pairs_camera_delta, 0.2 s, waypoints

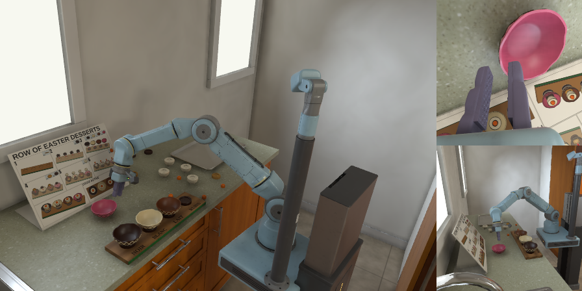R -409 191 1383, -25 96 9, -42 -3 -91, 18. Base. Camera 884, 7 -90 -43

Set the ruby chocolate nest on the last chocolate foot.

position x=-17 y=+17 z=+13 rotation rx=+0.0 ry=-0.1 rz=+0.1 | base forward=+0 left=+0 turn_left=+0.0
